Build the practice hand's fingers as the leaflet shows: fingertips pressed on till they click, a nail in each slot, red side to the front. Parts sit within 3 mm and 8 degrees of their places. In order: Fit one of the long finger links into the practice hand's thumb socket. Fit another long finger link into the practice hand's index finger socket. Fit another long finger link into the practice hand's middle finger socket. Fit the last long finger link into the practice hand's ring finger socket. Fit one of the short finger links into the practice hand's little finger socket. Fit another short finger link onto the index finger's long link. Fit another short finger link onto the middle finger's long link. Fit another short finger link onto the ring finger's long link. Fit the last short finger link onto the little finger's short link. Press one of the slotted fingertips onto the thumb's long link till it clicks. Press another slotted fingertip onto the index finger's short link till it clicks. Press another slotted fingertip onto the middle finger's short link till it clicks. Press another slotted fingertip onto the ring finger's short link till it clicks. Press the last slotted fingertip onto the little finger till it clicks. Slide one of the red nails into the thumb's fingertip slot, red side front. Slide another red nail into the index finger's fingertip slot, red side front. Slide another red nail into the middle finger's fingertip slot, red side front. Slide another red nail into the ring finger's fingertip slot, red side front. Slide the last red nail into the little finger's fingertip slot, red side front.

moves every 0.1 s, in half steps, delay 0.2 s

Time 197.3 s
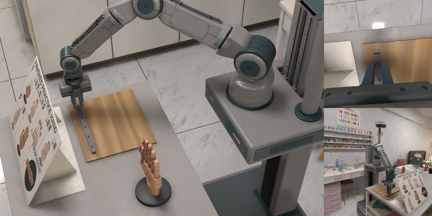C545 R417859608500600500594500534014e486747613

R500500500
R500500500500500500497
hold
hold
hold
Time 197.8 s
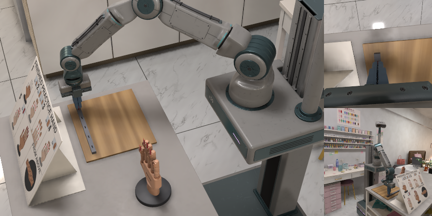C545 R417859608500600500594500534001e486747613

R500492500
R500480500e508488507
R503454496e515472508
R508426489
R521408470
R538404444
R553414426500498500500
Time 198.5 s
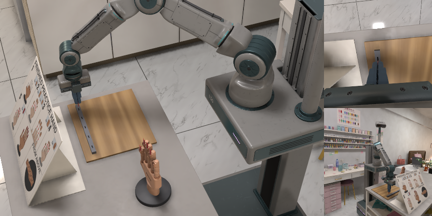C545 R417851608500600500594500534001e489741614

R564428412
R568440405e545424459
R571444402499498498500e545432459
R570444405e546438458
R570444405500496500500e547442455
